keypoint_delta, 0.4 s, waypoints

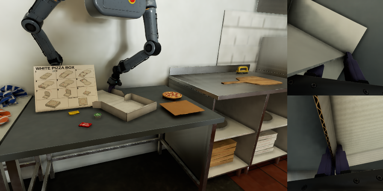R -275 441 1444, -36 91 20, -64 -9 -76, 10. L -633 428 1182, -7 94 -34, -60 23 77, 41. Base. Camera 461, 1 31 95, 100 -2 0

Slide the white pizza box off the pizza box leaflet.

R521510510513501503524506518 L489505483490494487483495493 B500500500
